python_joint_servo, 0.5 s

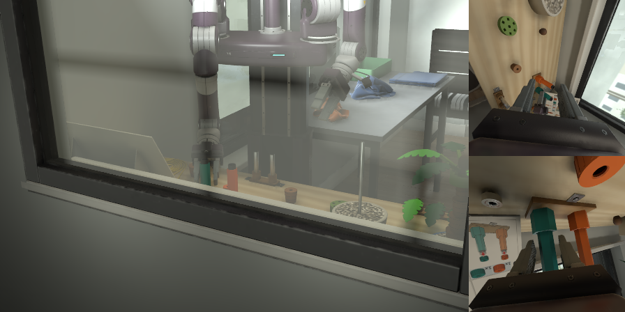R joints -16 69 66 55 0 -70 0, 460 -77 78, 83 23 -50, -27 96 0, 46. L joints 45 -10 90 99 -71 -48 -89, 334 242 275, 67 -32 -67, 61 -28 74, 46. Torso joints 971. Base. Camera 2035 539 766, -89 -30 -34, -30 95 -3
right.servo_j([-0.276, 1.211, 1.149, 0.964, 0.007, -1.227, -0.004])
right.gripper.move(0.046)
left.servo_j([0.789, -0.169, 1.562, 1.735, -1.240, -0.834, -1.554])
left.gripper.move(0.046)
torso.move(0.971)
base.move(0.000, 0.000, 0.000)

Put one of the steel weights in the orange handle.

right.servo_j([-0.349, 1.019, 1.265, 1.156, 0.096, -1.271, 0.006])
left.servo_j([0.791, -0.168, 1.562, 1.734, -1.242, -0.835, -1.554])
